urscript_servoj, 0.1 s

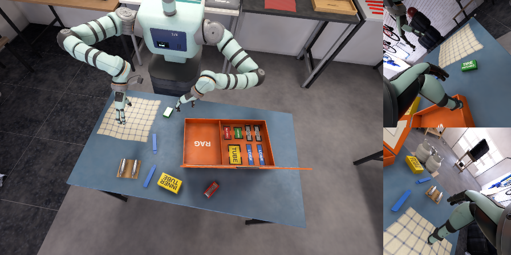R joints 98 55 -74 107 -145 94 -132, 557 -100 190, 0 0 -100, 100 0 0, 81, tips 13 -10 103, 18 89 104, 3 90 105. L joints 48 63 -30 126 104 -84 23, 424 148 119, 0 0 -100, -43 90 0, 62, tips 13 -2 105, 18 -77 105, 4 -76 105. Torso joints 213. Base. Camera 961 256 879, -49 -7 -87, -17 99 2
servoj([1.7062, 0.9613, -1.2921, 1.8621, -2.5353, 1.6406, -2.2971]) # right
rq_move(0) # right
set_thumb([0.013, -0.010, 0.103]) # right
set_index([0.018, 0.089, 0.104]) # right
set_middle([0.003, 0.090, 0.105]) # right
servoj([0.8361, 1.0909, -0.5296, 2.2056, 1.8116, -1.4635, 0.4044]) # left
rq_move(59) # left
set_thumb([0.013, -0.002, 0.105]) # left
set_index([0.018, -0.077, 0.105]) # left
set_middle([0.004, -0.076, 0.105]) # left
set_torso([0.213])
set_base([0.000, 0.000, 0.0000])

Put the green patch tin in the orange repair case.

servoj([0.8911, 0.9725, -0.6055, 2.1477, 1.8692, -1.4943, 0.2289]) # left
rq_move(58) # left
set_index([0.018, -0.077, 0.106]) # left
set_base([0.000, 0.000, -0.0003])
